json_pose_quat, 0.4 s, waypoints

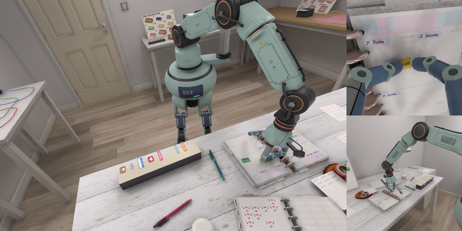R 518 274 783, 6 -18 -98, -24 -96 16, 81, tips 0 -12 147, 18 10 147, -98 56 127. Base. Camera 942 23 1353, -78 -14 -62, -6 99 -14
{"arm": {"position": [0.518, 0.274, 0.783], "rotation": [0.088, 0.988, -0.120, 0.041], "gripper": 0.081, "thumb": [0.000, -0.012, 0.147], "index": [0.018, 0.010, 0.147], "middle": [-0.098, 0.056, 0.127]}, "base": [0.000, 0.000, 0.000]}

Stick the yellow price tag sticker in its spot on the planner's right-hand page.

{"arm": {"position": [0.517, 0.258, 0.821], "rotation": [0.083, 0.992, -0.069, 0.063], "gripper": 0.089, "thumb": [0.000, -0.022, 0.151], "index": [0.019, 0.010, 0.147], "middle": [-0.097, 0.056, 0.127]}}
